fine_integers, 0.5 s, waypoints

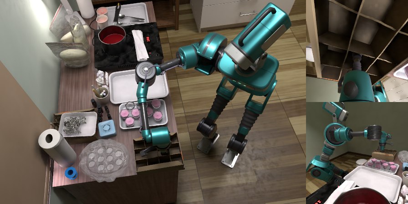R 510 -152 25, 0 1 -100, -24 -97 -1, 0. Camera 893 135 1221, -41 -34 -84, -56 83 -6
51001,-15187,2539,-31118,3866,51,0

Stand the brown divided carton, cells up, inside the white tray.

51030,-15203,132,-31108,3874,12,0
